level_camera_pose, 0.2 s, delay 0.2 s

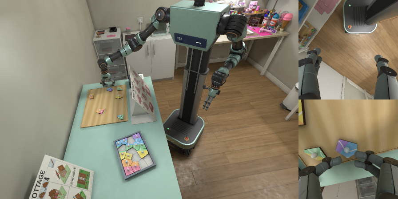R -423 886 1128, 0 100 0, -100 0 10, 26, tips 0 -22 129, 12 21 131, -12 21 131. L 412 845 829, -2 100 2, 65 0 76, 126, tips 0 75 145, 12 -74 147, -12 -74 147. Base. Camera 930, -4 69 72, 100 5 0
R394722532500600500400500510026t500500500i500500500m500500500 L603711457498600502565500576126t500500500i500500500m500500500 B500500500

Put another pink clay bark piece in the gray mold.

R395723533500600500401500512026i500499500
